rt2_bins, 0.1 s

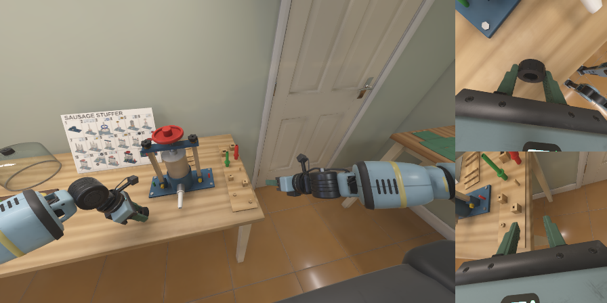R 525 -283 873, 67 28 -69, 14 -96 -26, 44. L 526 242 817, 16 -28 -95, -86 -51 0, 44. Base. Head -12 40. Camera 177 -18 1364, 75 -16 -64, -21 -98 0

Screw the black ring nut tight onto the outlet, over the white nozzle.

0 128 128 128 128 128 128 153 123 122 128 113 127 144 170 128 128 128 128 128
